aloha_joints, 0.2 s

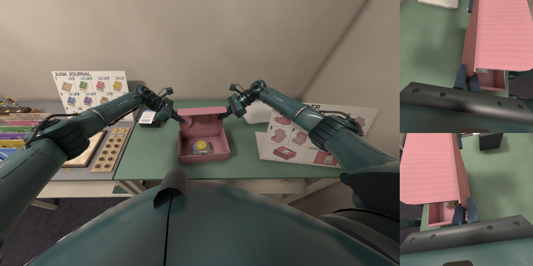R joints 57 37 -60 58 -70 73 -81, 572 -191 166, 4 72 -69, 100 -5 0, 6. L joints 70 13 -82 43 -60 65 -82, 584 0 163, -8 -71 -70, -99 12 0, 6. Torso joints 504. Base. Head -9 50. Camera 105 -12 627, 63 -10 -77, -16 -99 0
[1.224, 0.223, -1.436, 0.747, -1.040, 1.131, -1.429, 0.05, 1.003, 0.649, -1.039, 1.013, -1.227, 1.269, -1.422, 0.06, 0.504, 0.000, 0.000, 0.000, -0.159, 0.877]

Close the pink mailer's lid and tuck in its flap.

[1.221, 0.218, -1.435, 0.743, -1.036, 1.137, -1.433, 0.00, 0.960, 0.630, -0.948, 1.019, -1.295, 1.285, -1.401, 0.00, 0.504, 0.000, 0.000, 0.000, -0.160, 0.877]
